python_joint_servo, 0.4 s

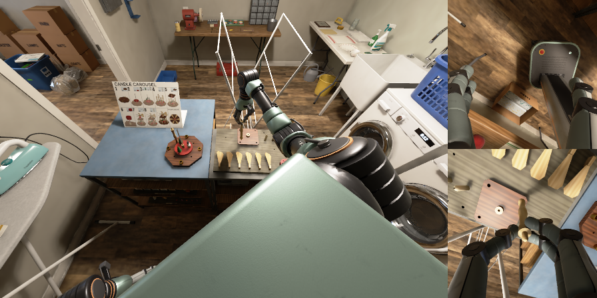R joints 29 36 74 34 -108 -87, 520 -488 1014, -3 3 -100, 20 98 3, 7, tips 0 -12 146, 12 11 146, -12 13 148. L joints -35 5 138 2 -102 92, 226 256 924, 0 4 -100, -3 -100 -4, 126, tips 0 75 145, 12 -74 147, -12 -74 147. Torso joints 846. Base. Camera 110 -45 1597, 45 -35 -82, -61 -79 0
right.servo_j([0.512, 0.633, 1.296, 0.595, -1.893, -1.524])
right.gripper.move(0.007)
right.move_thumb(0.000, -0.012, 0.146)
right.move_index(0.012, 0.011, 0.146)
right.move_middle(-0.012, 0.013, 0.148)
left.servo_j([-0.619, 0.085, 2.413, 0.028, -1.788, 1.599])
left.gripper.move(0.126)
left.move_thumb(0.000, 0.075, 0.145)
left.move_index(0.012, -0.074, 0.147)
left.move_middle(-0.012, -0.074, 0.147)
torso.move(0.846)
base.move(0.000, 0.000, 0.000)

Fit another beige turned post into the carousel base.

right.servo_j([0.540, 0.423, 1.375, 0.449, -1.926, -1.699])
right.gripper.move(0.000)
right.move_thumb(0.000, -0.004, 0.143)
right.move_index(0.012, 0.008, 0.146)
right.move_middle(-0.012, 0.004, 0.144)
left.servo_j([-0.620, 0.085, 2.413, 0.028, -1.787, 1.599])
